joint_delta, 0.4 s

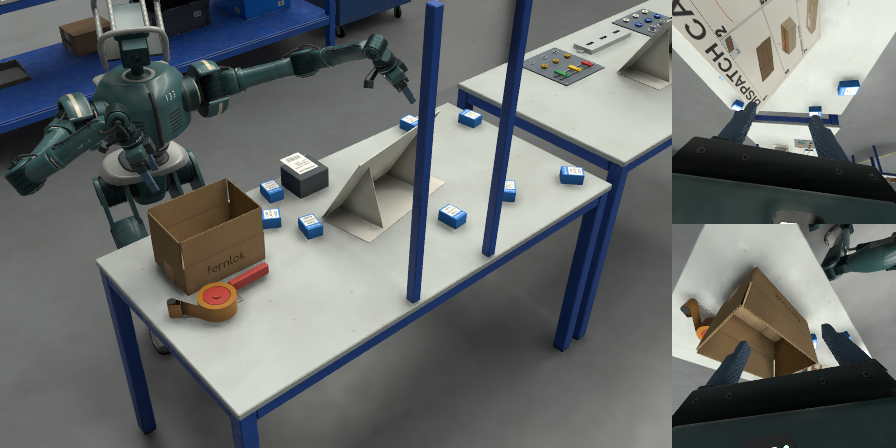R joints 92 42 -60 114 103 -100 6, 397 -110 269, 11 30 -95, -94 35 0, 100. L joints 119 67 -93 51 55 -99 55, 443 716 319, 8 53 -85, -99 15 0, 74. Torso joints 307. Base. Camera 2207 -613 1468, -68 41 -60, 52 85 -1

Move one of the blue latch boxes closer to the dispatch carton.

R500500500499499500499500 L500500500501500500500500 B495559474
